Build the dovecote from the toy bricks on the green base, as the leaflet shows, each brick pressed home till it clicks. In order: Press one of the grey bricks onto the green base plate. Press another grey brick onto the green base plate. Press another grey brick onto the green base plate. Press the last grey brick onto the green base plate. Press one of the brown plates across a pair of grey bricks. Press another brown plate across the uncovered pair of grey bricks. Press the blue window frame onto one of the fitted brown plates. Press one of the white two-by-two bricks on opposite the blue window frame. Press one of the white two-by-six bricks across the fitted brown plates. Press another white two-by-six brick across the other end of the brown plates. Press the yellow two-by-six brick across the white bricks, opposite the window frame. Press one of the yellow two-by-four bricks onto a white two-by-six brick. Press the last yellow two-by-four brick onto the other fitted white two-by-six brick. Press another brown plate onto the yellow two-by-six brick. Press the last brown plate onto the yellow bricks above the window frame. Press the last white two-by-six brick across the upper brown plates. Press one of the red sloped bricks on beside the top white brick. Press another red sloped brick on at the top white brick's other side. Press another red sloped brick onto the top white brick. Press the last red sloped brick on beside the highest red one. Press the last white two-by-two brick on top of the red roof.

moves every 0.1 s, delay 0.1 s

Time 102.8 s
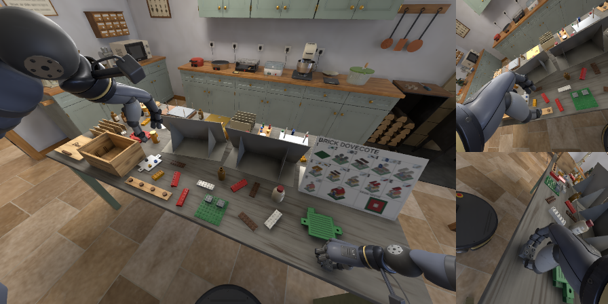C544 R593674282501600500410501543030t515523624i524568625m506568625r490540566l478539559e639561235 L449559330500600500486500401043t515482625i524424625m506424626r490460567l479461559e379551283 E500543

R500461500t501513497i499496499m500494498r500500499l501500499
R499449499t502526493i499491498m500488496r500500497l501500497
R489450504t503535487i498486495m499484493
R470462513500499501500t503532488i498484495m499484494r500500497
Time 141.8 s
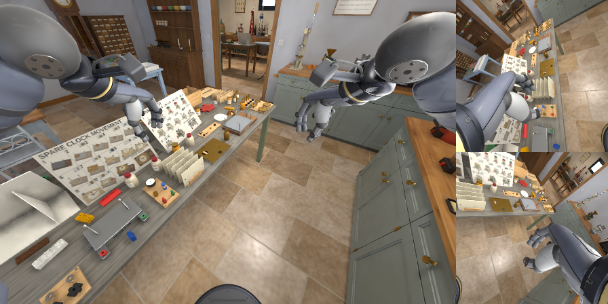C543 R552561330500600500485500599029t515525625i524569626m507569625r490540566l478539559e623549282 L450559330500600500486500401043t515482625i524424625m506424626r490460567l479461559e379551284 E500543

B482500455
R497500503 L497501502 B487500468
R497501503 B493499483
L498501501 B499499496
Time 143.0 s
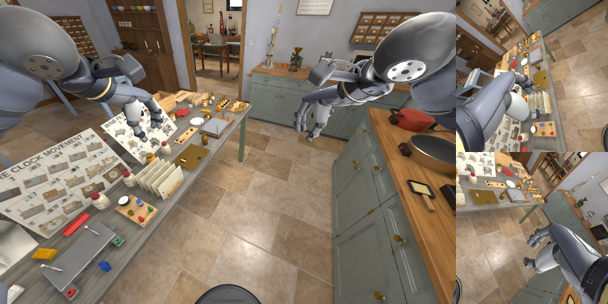C543 R551560331501600500485500599029t515525625i524569626m507569625r490540566l478539559e623549283 L450559330500600500486500401043t515482625i524424625m506424626r490460567l479461559e379551284 E500543

B561500503
B565500503
L500500501 B568500504
B571501504
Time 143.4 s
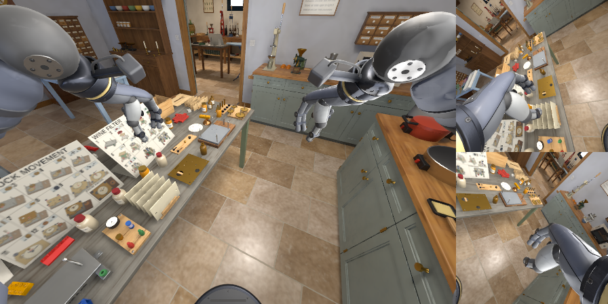C544 R551561331501600500485500599029t515525625i524569626m507569625r490540566l478539559e623549282 L450559330500600500486500401043t515482625i524424625m506424626r490460567l479461559e379551283 E500543

B572501504
B573500502
B572500501
B571500502
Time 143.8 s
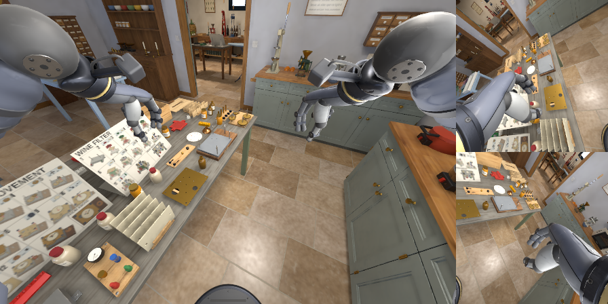C544 R551561330501600500485500599029t515525625i524569626m507569625r490540566l478539559e623549282 L450559330500600500486500401043t515482625i524424625m506424626r490460567l479461559e379551283 E500543

B569501502
B566500502
B561500501
B556500500
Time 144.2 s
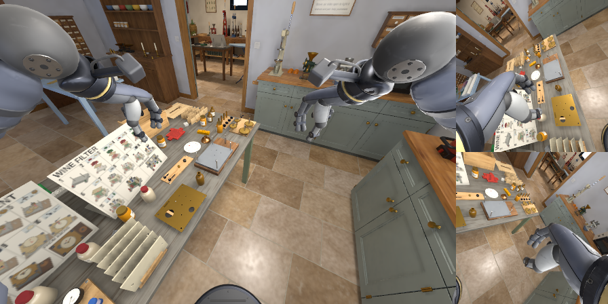C544 R551561330501600500485500599029t515525625i524569626m507569625r490540566l478539559e623549279 L450559330500600500486500401043t515482625i524424625m506424626r490460567l479461559e379551279 E500543

B551500501
B545500501
B539500501
B531500501
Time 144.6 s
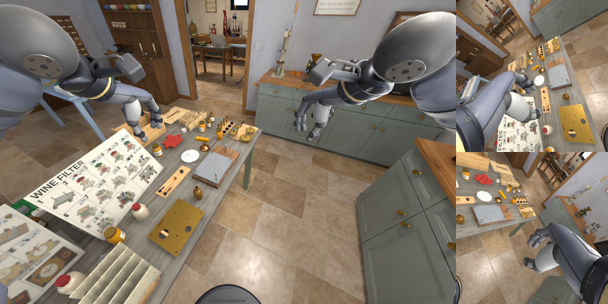C544 R551561330501600500485500599029t515525625i524569626m507569625r490540566l478539559e623549279 L450559330500600500486500401043t515482625i524424625m506424626r490460567l479461559e379551280 E500543

B523500501
B515500500
B508500500
B502500501
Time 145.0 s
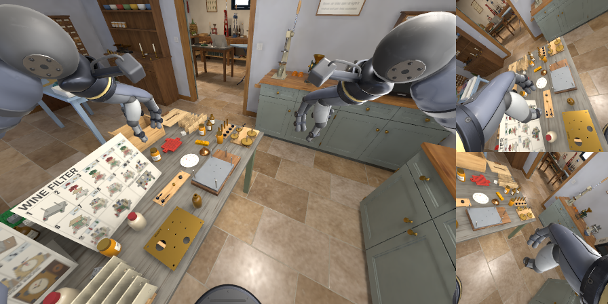C544 R551561330501600500485500599029t515525625i524569626m507569625r490540566l478539559e623549282 L450559330500600500486500401043t515482625i524424625m506424626r490460567l479461559e379551282 E500543

B500500504
B500500510
B500500516
B500500523
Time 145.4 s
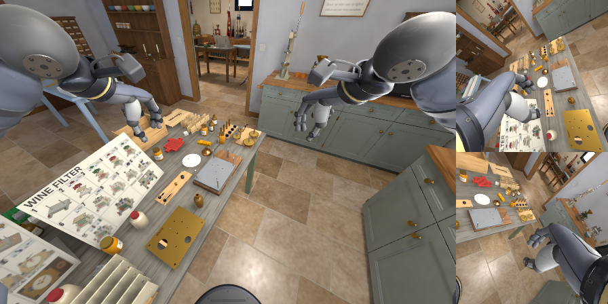C544 R551561331500600500485500599029t515525625i524569626m507569625r490540566l478539559e622549282 L450559330500600500486500401043t515482625i524424625m506424626r490460567l479461559e379551283 E500543

B500500528
L499500499 B500500534
B500500539
R499500500 L499500499 B500500544
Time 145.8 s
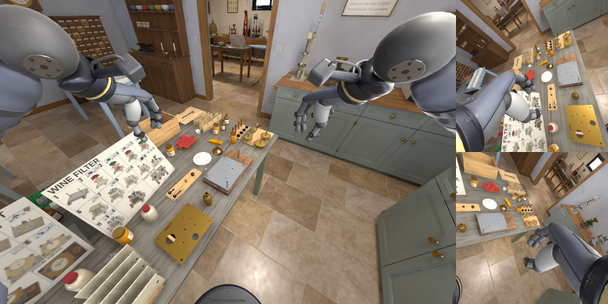C544 R551561331501600500485500599029t515525625i524569626m507569625r490540566l478539559e623549282 L449559330500600500486500401043t515482625i524424625m506424626r490460567l479461559e379551283 E500543

B500500548
L499500500 B500500553
B500500558
B500500562
